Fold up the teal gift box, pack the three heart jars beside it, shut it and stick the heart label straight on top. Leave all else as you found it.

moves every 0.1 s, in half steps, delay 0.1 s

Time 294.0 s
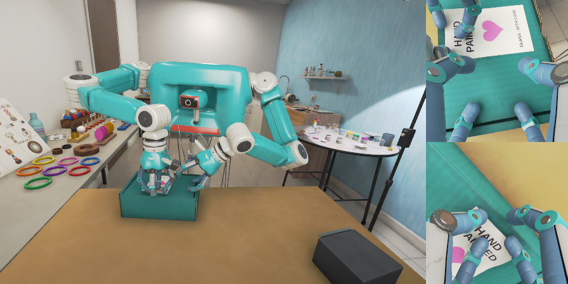C519 R458581370500600497400500492028t500478623i522500623m500520623r478500623e394517403 L480577384429570509462452579059t500536623i537500623m500464623r464500623e573565417

R489502496m500499499 L503516496502498498500
R488502498
R488502498m500501499
Rr499500501 Lr487500501
Rt500503499m500503499
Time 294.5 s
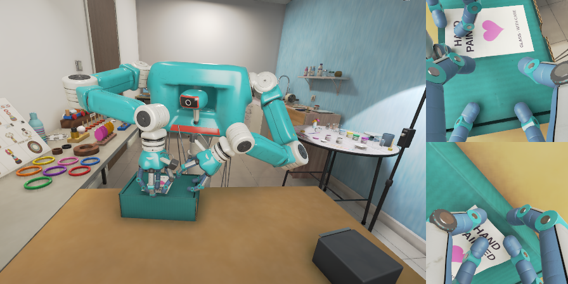C519 R457581370501600496400501492027t500477624i522500623m500518622r479500623e393517403 L480577384429570509462452579059t500536623i537500623m500464623r464500623e573565417

Rm500504500
Lt500499500i498500500m500478501r492500501
R494502497m500505501 L502510498t500490500i489500500m500504502r507500501
R498502498 L502502498t500488500i488500500m500510501r511500500
R502502498m500506501r498500502 L502492502t500488500i487500500m500512500r512500500
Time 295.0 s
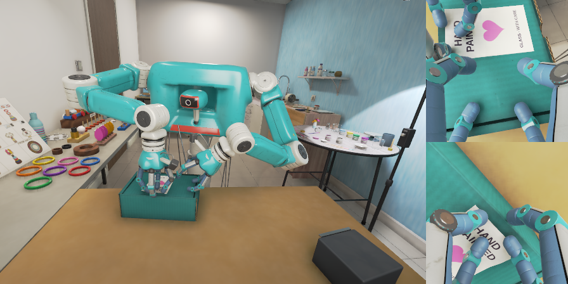C519 R458581370501600497400501492026t500479623i522500623m500519622r479500623e394517403 L480577384430571509461452579051t500531623i531500624m500466624r466500624e573565417

R504500499 L499482506t500488500i487500499m500514499r514500499e496502501
Rm500505500 L492482513500496502500t500495500i494500500m500513499r512500500
R502500500t500498501 L483490523502492500500t500495500i494500500m500506500r506500500
Rm500504500 L476496532502488500500t500499499i499500499m500502499r501500499
Rt500497501 L473500536502488500500t500494498i493500497m500506497r506500497
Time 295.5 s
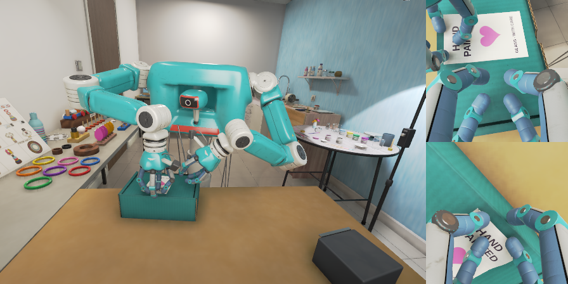C519 R458581370500600497400500492028t500481622i522500623m500522623r479500623e395517403 L478575387429570507458451576023t500518623i518500624m500482623r482500624e571567418

Rr497500501 L473500538502488500500t500499499i498500499m500502499r503500499
Rt500496502m500503501 L473500536502488500500t500496499i493500498m500507498r508500498
L472500531502490500500t500493497i489500495m500511495r511500495
Rt500496502 L470502527502492500500t500491496i487500493m500513493r513500493
Rr497500501 L467502512500494498500t500504502i505500503m500495503r495500503
